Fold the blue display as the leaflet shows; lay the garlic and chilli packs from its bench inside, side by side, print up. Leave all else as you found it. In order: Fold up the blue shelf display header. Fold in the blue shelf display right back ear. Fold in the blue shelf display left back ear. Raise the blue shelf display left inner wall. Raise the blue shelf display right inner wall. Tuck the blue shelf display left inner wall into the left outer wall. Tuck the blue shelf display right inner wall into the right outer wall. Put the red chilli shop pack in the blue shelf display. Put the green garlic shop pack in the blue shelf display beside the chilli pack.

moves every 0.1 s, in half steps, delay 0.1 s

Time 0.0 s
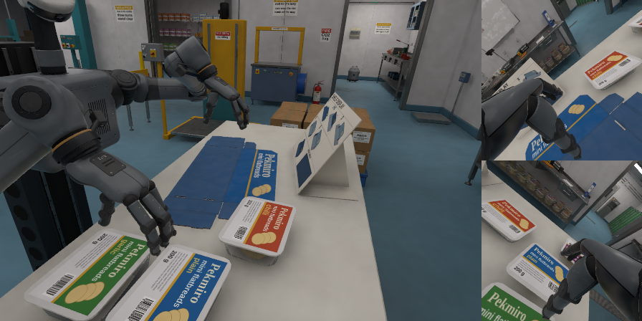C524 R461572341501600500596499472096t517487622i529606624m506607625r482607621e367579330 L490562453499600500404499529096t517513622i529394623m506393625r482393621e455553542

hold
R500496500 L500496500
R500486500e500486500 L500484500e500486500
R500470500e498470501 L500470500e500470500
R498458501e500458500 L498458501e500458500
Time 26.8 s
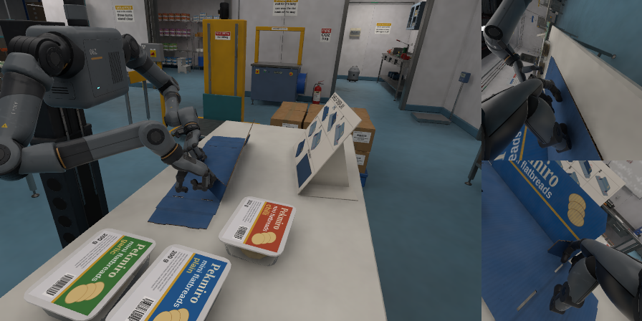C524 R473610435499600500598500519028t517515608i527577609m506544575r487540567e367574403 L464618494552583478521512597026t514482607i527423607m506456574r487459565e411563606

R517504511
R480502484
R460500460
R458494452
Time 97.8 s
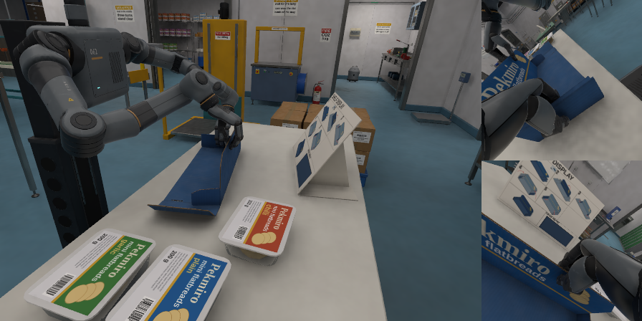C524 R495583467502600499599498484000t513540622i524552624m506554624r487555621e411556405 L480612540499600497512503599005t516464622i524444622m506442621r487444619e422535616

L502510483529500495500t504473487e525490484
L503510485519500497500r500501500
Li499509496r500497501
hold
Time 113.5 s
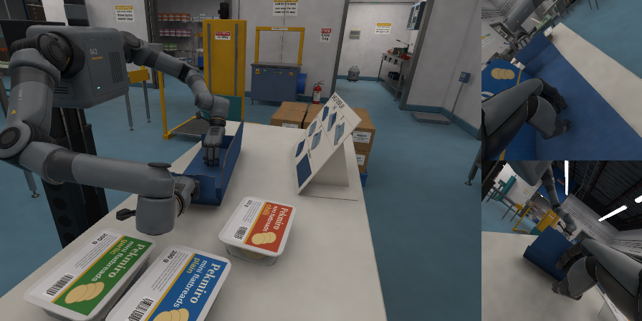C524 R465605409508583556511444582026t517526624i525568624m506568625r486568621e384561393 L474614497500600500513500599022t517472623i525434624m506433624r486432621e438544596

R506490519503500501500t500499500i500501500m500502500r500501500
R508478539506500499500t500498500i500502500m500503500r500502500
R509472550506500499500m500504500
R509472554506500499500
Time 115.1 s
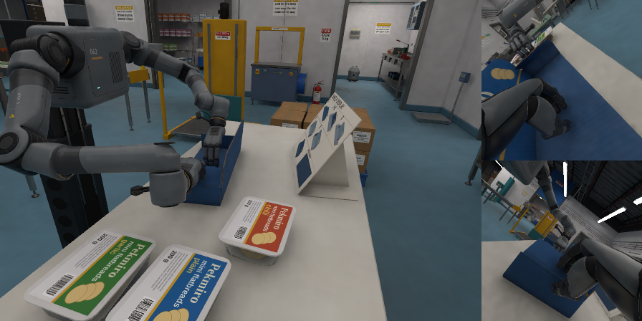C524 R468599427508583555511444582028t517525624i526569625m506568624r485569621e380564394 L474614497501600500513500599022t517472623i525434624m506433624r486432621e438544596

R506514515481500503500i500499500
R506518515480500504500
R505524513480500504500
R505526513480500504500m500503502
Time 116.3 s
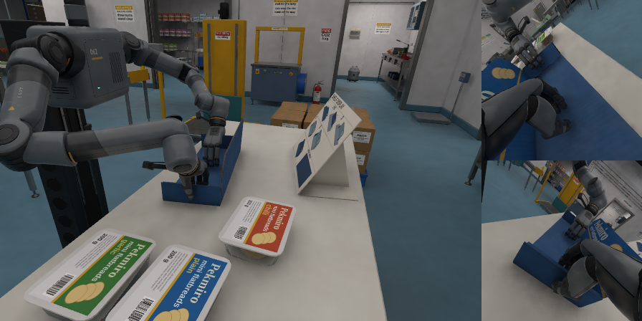C524 R468609431502599511513489599023t517528623i525567624m506568624r486565621e381559391 L474614497501600500513500599022t517472623i525434624m506433624r486432621e438544596

R503524496483500502500t501507499i500497500m500498500
R502518492485502501500t501507498i500496499r500499500
R501516488489502501500t501508498i500494499m500498499
R501514488495500503500t501508498m500497499
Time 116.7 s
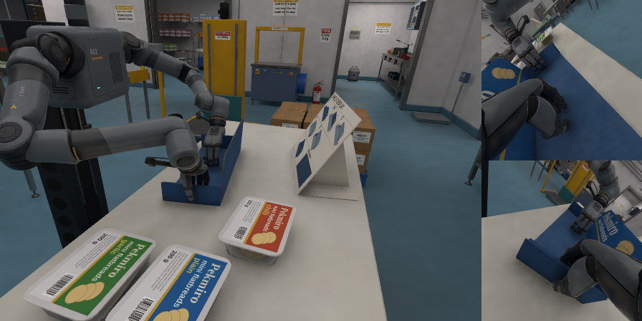C524 R468611430502600501513498599021t517530623i525567624m506568624r486566621e382558390 L474614497501600500513500599021t517471623i525433624m506433624r486432621e438544596

Rt501509498i499492499
Ri499492498m500496499
R501512488503502501500t501510497i499491498r500498499
R501510486510502501500t501511497i499490498m500495499r500497499
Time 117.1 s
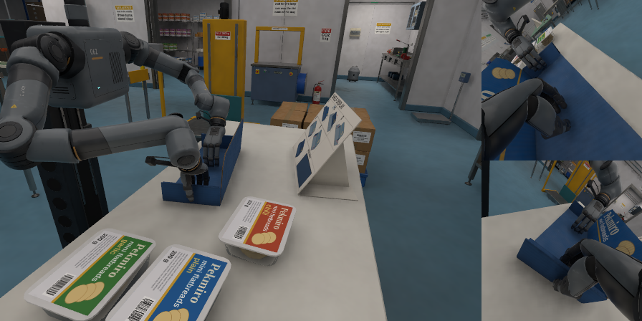C524 R468611430502600503513497599020t517531623i525567624m506568624r486566621e382558390 L474614497501600500513500599021t517471623i525433624m506433624r486432621e438544596

R501506486516500500500t501512497i499490498
R502504487520500498500t501512496i499489497
R502502487521502498500t502512496m500494498
R501502488521502498500t502514496i499486496m500492498
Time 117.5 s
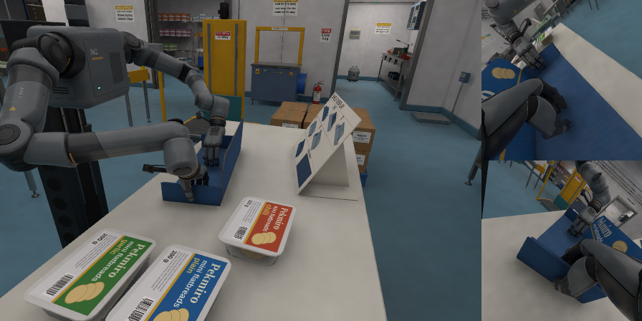C524 R468611430502599515513485598018t517533622i525567625m506568625r486567621e381559391 L474614497500600500513500599022t517471623i525433624m506433624r486432621e438544596

R501500488523500497500t502514496m500492497r500496499
R501498490523500497500t502515495i499485495m500492497
R502500492517500498500t502517495m500492497r500496499
R503500494509500500500t502518494i499485495m500492497r500495499
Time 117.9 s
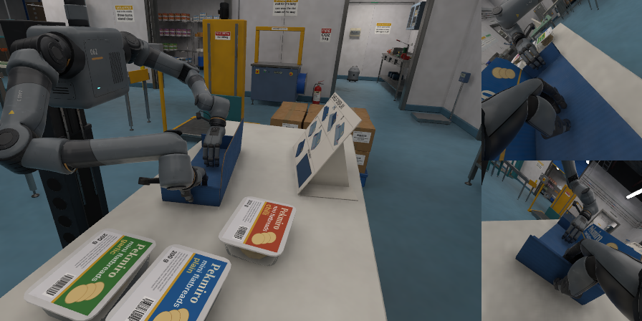C524 R468611429505595531512468594017t517533622i525566625m506567625r486566621e379562393 L474614497500600500513500599021t517471623i525433624m506433624r486432621e438544596

L499520507
Rt503519493i499483494m500491496
hold
Rt503521492i499482494m500490496r500494498
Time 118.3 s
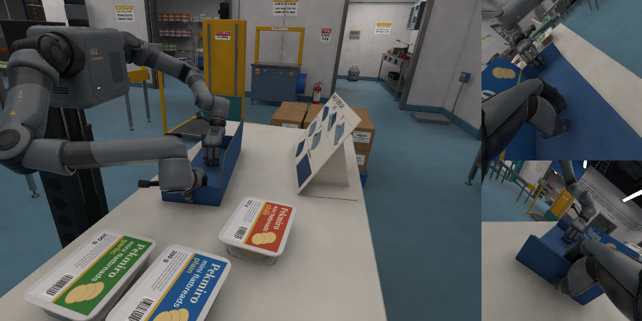C524 R468611429504595532512467594016t517533622i525566625m506566624r486566621e380562393 L474614497500600500513500599021t517470623i525432624m506433624r486432621e438544596

hold
R504500498492502502500t503523491i499481493
R505500502479502502500
R504504503471500505500t504525490i498481493m500489496
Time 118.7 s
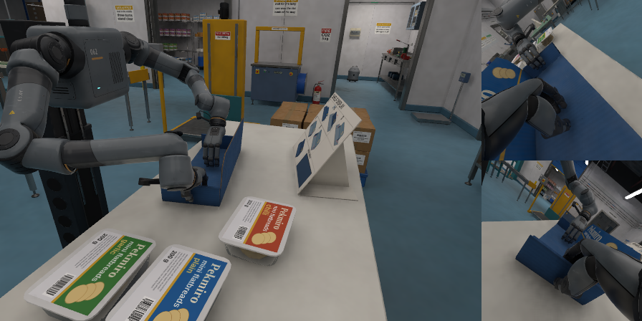C524 R468611429504596528513472595016t517533622i525566625m506566624r486566621e380562393 L474614497500600500513500599021t517470623i525432624m506433624r486432621e438544596

R504506503468500504500 L497520504
R505510502468502504500t504528488i498481493
R504514500466502505500
R504518498467500506500t504531486r500497500
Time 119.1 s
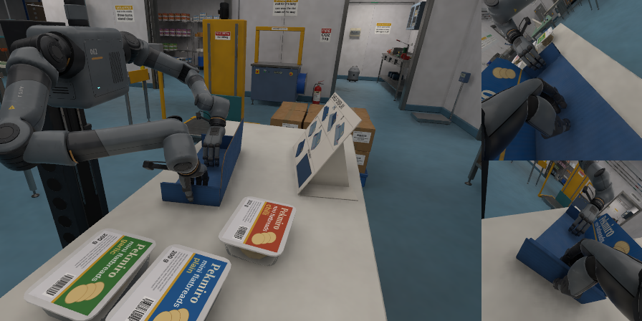C524 R468611430502600505513494599016t517531623i525564624m506564623r486563620e381559391 L474614497501600499513501599021t517470623i525432624m506433624r486432621e438544596

R504520498469500505500
R504520495477502503500
Rt504535485m500492498
R503520489493500504500r500498500
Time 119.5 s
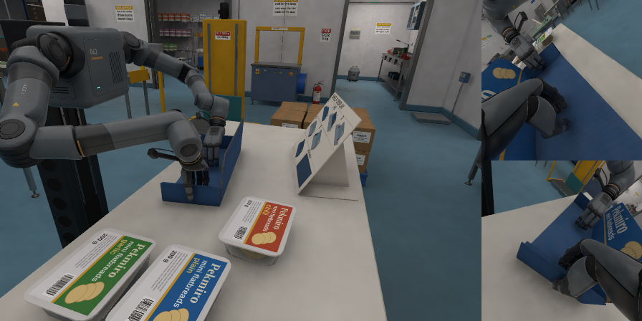C524 R468611430500599489513511599017t517529624i525562622m506563622r486561620e384557390 L473614497501600499513501599021t516470623i525432624m506433624r486432621e438544596

hold
hold
R502518487507500501500
R502514483521500498500
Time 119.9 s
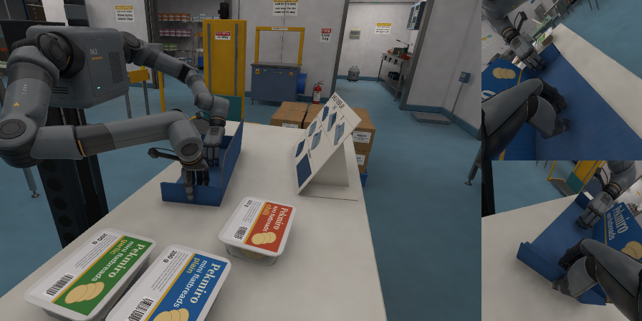C524 R468611430500600492513508599017t517529624i525562623m506563623r486561620e383557390 L473614497501600499513501599021t516470623i525432624m506433624r486432621e438544596

R502512483529502498500
R503508485529500498500i499483494r500496499
R502506487529500498500t505532485r500494498 L500520504
R503504489530500497500
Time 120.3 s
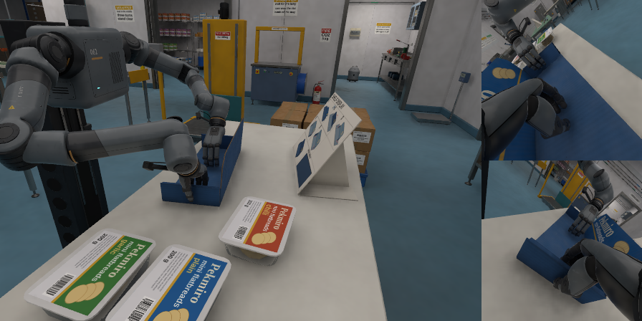C524 R468611429502599512513488598014t517533623i525563624m506564624r486563621e381558390 L473614497501600499513501599021t516470623i525433624m506433624r486432621e438544596

R504502491532500496500t504529487i498481493m500491496
R502500492532500496500
R503498494532502496500t504525489m500492496r501494498
R503496496531500495500t504525488i499482493m500492497r500497499
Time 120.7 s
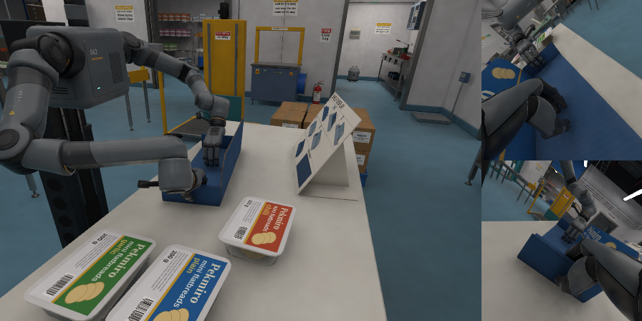C524 R468611428504594534512465593004t516539621i525559623m506560622r486560620e380562393 L474614497500600500513500599021t517471623i525433624m506433624r486432621e438544596

R504494498520500496500
hold
R503494501
hold
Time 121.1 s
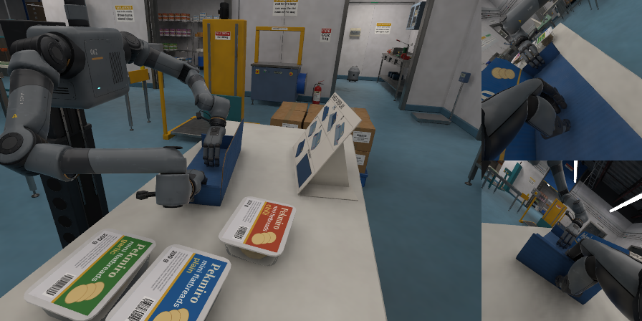C524 R468611428506589544512455589005t516538621i525559623m506560623r486561620e380564395 L474614497500600500513500599021t517471623i525433624m506433624r486432621e438544596

hold
R502496504489500501500
R503498505477500503500e496480484
R502498508471500505500t505525489m500492496r500496499
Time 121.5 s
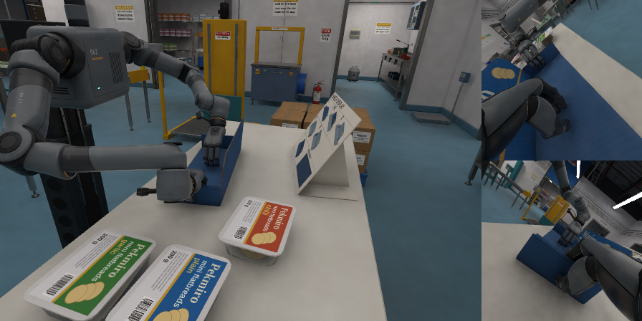C524 R468611428505593536512464592004t516538621i525558623m506559623r486561620e380562393 L474614497500600500513500599021t517471623i525433624m506433624r486432621e438544596

R502500508468500504500
R502502508468500504500
R502506508469500505500
R502510508471500505500
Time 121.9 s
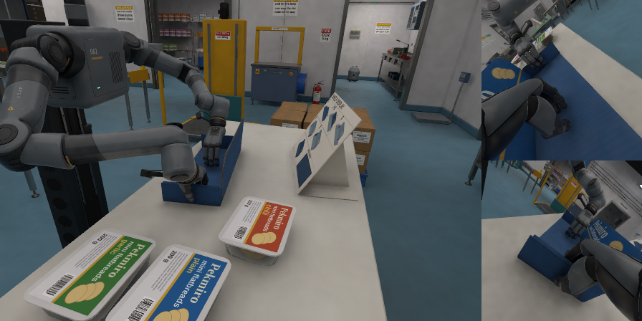C524 R468611428502599513513487598004t516537622i524557623m506558622r486558620e381558390 L474614497501600500513500599021t517471623i525433624m506433624r486432621e438544596

R501512506472500504500t505527488
R501514506477500503500
R502514504481500503500m500495498r500498500
R501514502488500504500
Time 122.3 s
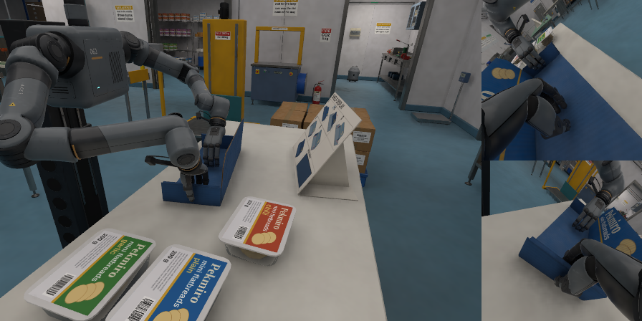C524 R468611429501600495513504599003t516536622i524556622m506557621r486558620e383556389 L474614497501600500513500599021t516471623i525433624m506433624r486432621e438544596

hold
hold
R504512503503500501500 L502518508
R506510506507500501500 L504516512
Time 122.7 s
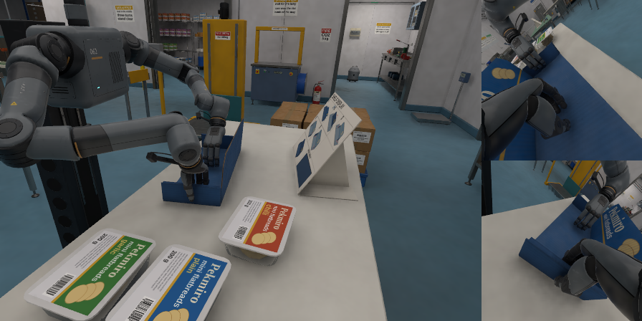C524 R468611429500600494513506599004t516536622i524555622m506556621r487557620e383556389 L474614497501600500513500599021t517470623i525433624m506433624r486432621e438544596

R508508511509500500500 L509514516
R512506518509500500500 L512512523
R521506534 L524512537501502502500
R528508548503502501500t506529487m500496499r500498499 L535512552
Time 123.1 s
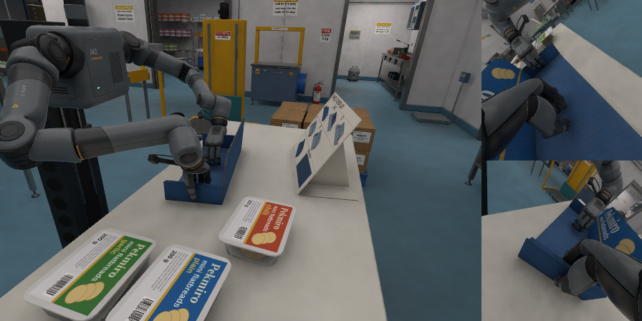C524 R470611432501600500514500599004t516536622i524555622m506557622r486557620e384557390 L475614500500600500513500599021t517470623i525433624m506433624r486432621e438544597

R535508561501504502500 L545512562500502500500
R540508565500504500500 L549512569500504500500
R542508568500504500500 L552512570500504500500
R542508568501504502500 L552512570501504502500
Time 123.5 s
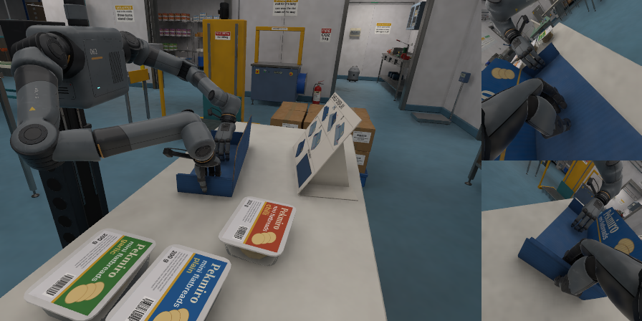C524 R478611444501600500516500599004t516536622i524556622m506557622r486557620e391560395 L484614512500600500516500599021t518470623i525433624m506433624r486432621e436541600

R543508570501504502500 L552512572501504502500e502492504
R543508570500504500500 L552512572500504500500e504494500
R541508571500504500500 L552512572500504500500e504500495
R541508571500504500500 L552512572500504500500e505500493
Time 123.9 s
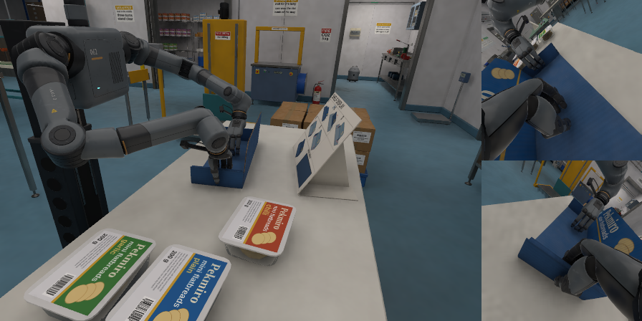C524 R487611460500600500519500598004t516536622i524556622m506557622r486557620e403562405 L496614528500600500519500598021t518470623i525433624m506433624r486432621e436540601

R543508570500504500500 L552512572500504500500
R542508568500504500500 L552512570500504500500
R542508568500504500500 L551512568501504502500
R539508563500504500500 L547512566
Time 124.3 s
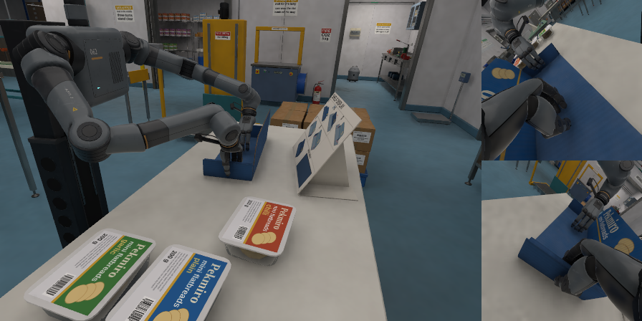C524 R496611475500600500522500598004t516536622i524556622m506557622r486557620e413562415 L507615542500600500522500598020t518469623i525432624m506433624r486432621e439539597

R531508554500504500500 L538512554500502500500
R523508538 L526512540
R511508521 L514512522
R505508509
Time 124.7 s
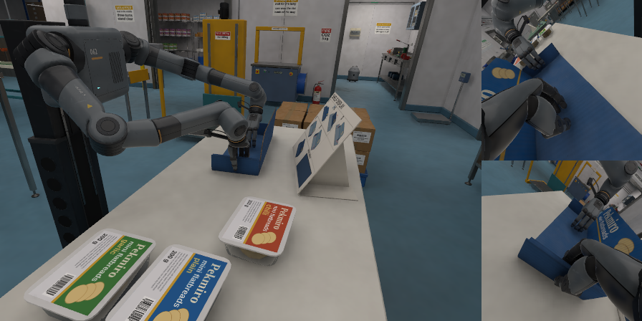C524 R500611483500600500523500597004t516536622i524556622m506557622r486557620e418562421 L512614550500600500523500597020t518469623i525433624m506433624r486432621e441540594

L503512505
L503512505500502500500
hold
Rt506527487 L502512504
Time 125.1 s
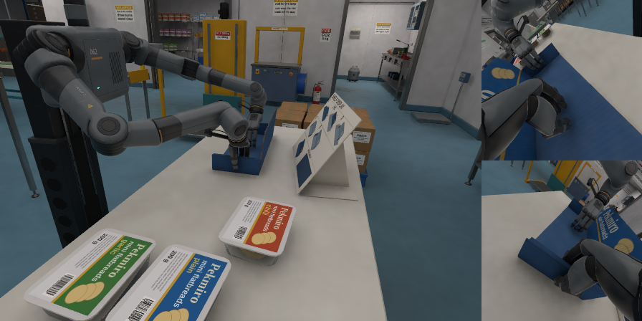C524 R500611483501600500523500597004t517536622i524556622m506557622r486558620e418562421 L512614550500600500523500597020t518469623i525433624m506433624r486432621e442540594

R503502501
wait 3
Rt505524490i499487494m500496498
Rt502510497i500494498m500498499r500499500
Rt500499500i500501500m500501500r500501500
Rt500499500
Rt500499499i500502500m500502500r500502500
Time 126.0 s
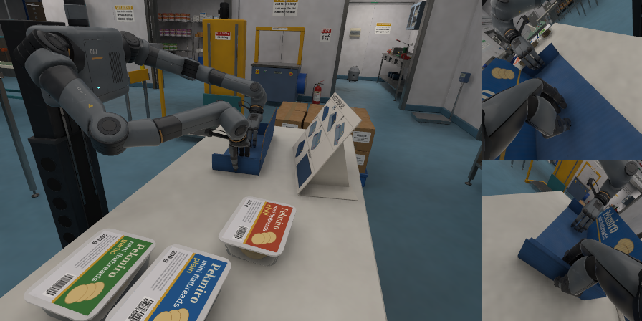C524 R500611483500600500523500597007t516534623i524557623m506558622r486558620e418562421 L513614551500600500523500597020t518469623i525433624m506433624r486432621e441540594

Rt500499499i500502500m500503500r500503500
Rt500496499i500505500m500505500r499506500
Rt501493500i501509501m500507501r499507500
Rt501494502m500506502
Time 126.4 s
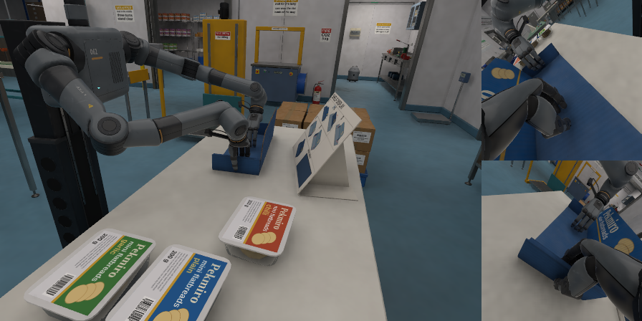C524 R500611483500600500523500597013t516531622i525560623m506562622r486562620e418562421 L513614551500600500523500597020t518469623i525433624m506433624r486432621e441540594

Ri500504502r500504501
Ri500501501
Rm500501501
hold
R503498501506500499500i500501500
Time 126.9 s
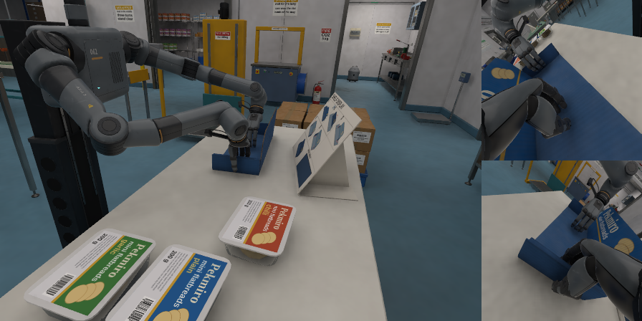C524 R500611483500600500523500597024t517526624i525567625m506567624r486568621e418562421 L513614551500600500523500597020t518469623i525433624m506433624r486432621e441540594

R502494499511500499500 L502510504
R501474497504500500500 L500496504
R501452497494500501500 L500478504
R501434502492500502500 L502444504500500500500t499503500i500499500m500499500
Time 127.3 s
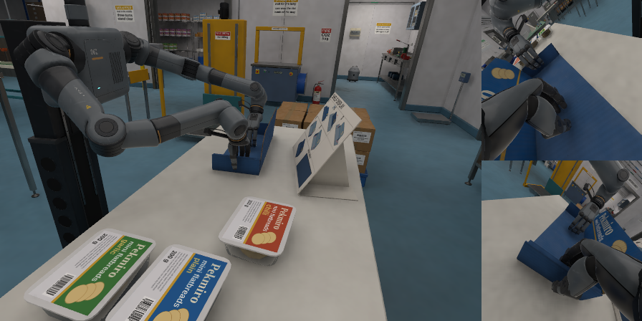C524 R501605483501600503523497597025t517526624i525567625m506567625r486568621e417561419 L513613551500600500523500597023t517472624i525433624m506433624r486432621e441539595

R498432501 L500416500
R497432499498500501500 L497406499i500499501
R499438498 L499408498t500501500e498458522
R500450500 L500424500
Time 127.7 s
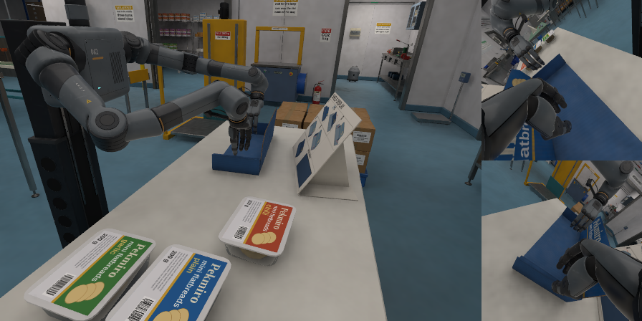C524 R500592483500600500523500597025t517526624i525567625m506567625r486568621e420557418 L512596551500600500523500597026t517474623i525432625m506432624r486432621e440533599

R502464499 L500446500
R500480500 L500472500
R500492500 L500490500
L500498500
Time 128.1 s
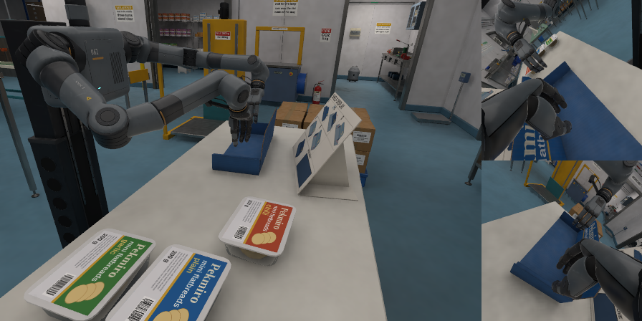C524 R500586483500600500523500597025t517526624i525567625m506567625r486568621e421555417 L513586551500600500523500597026t517474623i525432625m506432624r486432621e440528602

hold
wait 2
R498500501
R496500500 L497498499
hold
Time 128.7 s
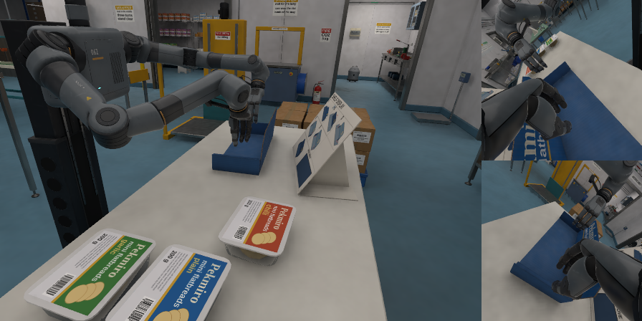C524 R500586483500600500523500597025t517526624i525567625m506567625r486568621e421555417 L513586551499600500523500597026t517474623i525432625m506432624r486432621e440528602

hold
hold
R493492488499508498500t500497500i500502500m500503500r500503500 L492494493500490500500t500504500i500497499m500497500r500497500
R486484474499518498500t500492500i501508500m500508500r499508500 L485486485500478500500t500509500i501491499m500491500r499491500
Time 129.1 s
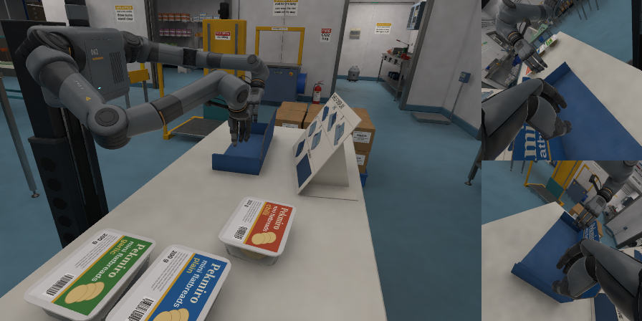C524 R500586483500600500523500597025t517526624i525567625m506567625r486568621e421555417 L512586551500600500523500597026t517474623i525432625m506432624r486432621e440528602

R478476460500528500500t500487500i501513500m500513500r499511500 L479474477502466499500t500514500i501486500m500486500r499488500
R472470449500534500500t500483500i502517500m500516500r499516500 L471468472502458499500t500517500i502483500m500483500r499487500
R471468443500536500500t500482500i502518500m500518500r498518500 L468466467499454498500t500518500i502483500m500482500r499484500
R471468443500538500500t500481500i502518500m500518500r498517500 L468466467497452499500t500519500i501485500m500482500r498481500e462464539
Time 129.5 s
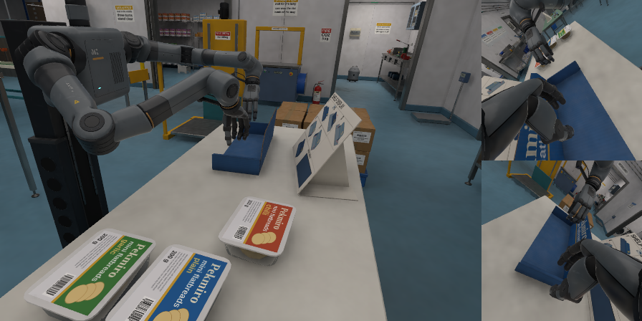C524 R495580473501600500544500590054t517512624i527583625m506582625r484582621e411557406 L507581546500600501496499600058t517490624i527416625m506416625r484418621e431523612

R471466443501538502500t500482499i501514501m500518500r498517500 L471466468498452501500t500516500i502483500m500482500r498480500
R471468443499538503500t500484497i501515498m500516499r499513500 L469466469500452500500t500514498i501486499m500486500r499484500
R471468443498538501500i501509498 L468468467500452500500
R471468443498538501500r499506499 L470466466497452499500
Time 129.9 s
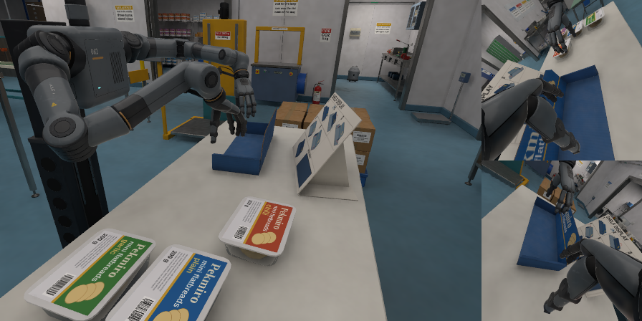C524 R490574462500600500566500575093t517492623i529602625m506602625r483601622e403557400 L502574540499600501465499594095t517508623i529397624m506397625r482397622e426517617

R472468445500538500500m500502500 L470466466497452499500
R474470448500536500500t500499500 L471468468497454499500
R480476459498528501500 L478474476500464500500
R487484471498518501500 L484484484500474500500
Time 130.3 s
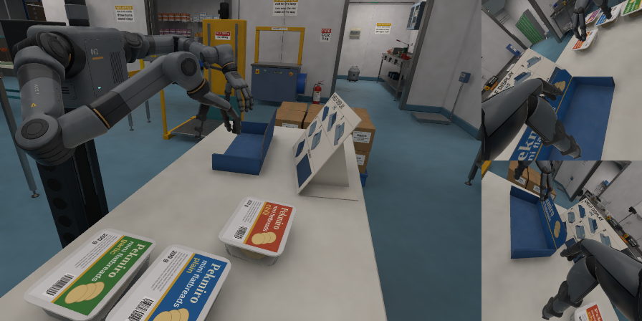C524 R484567450501600500584499554096t517487621i529604624m506607624r482606621e394556394 L495567532500600500434500576096t517512622i529394624m506393625r482393621e422513619

R494492485498510501500 L493492492
L499500498498496501500
hold
L500500500500500500500
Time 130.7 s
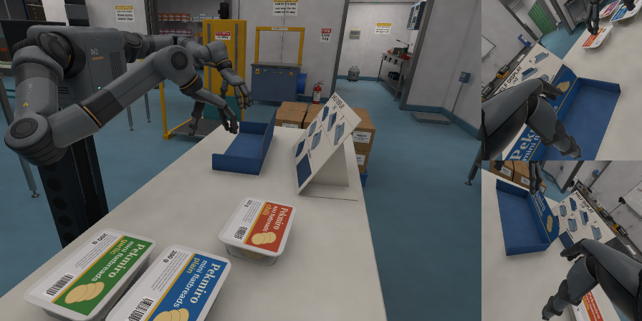C524 R482565446500600499589500546096t517487622i529604624m506607624r482606621e392556392 L493565530500600500426500567096t517512622i529394624m506393625r482393621e422512619

hold
hold
B506500495
B519500483
